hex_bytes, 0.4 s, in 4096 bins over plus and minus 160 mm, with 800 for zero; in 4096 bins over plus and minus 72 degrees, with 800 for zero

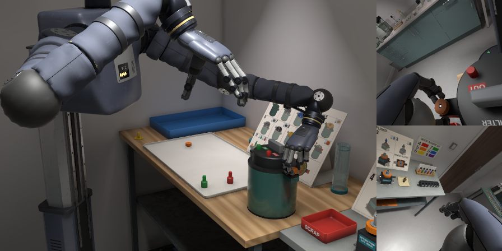R 49 217 864, 0 100 0, 95 0 -31, 96, tips 15 -12 123, 21 106 124, 4 106 125, -13 107 122, -28 104 102. L 315 543 1251, 0 100 0, 70 0 72, 30, tips 14 -26 124, 24 -71 125, 6 -70 124, -10 -43 56, -22 -42 51. Base. Camera 1578, 0 31 95, 100 1 0

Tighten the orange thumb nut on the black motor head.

8008008008008008000008008008008008008008008008008008008008008008008267E48127FC811591B268008008008008008008057F17F6800800800800800800800800800
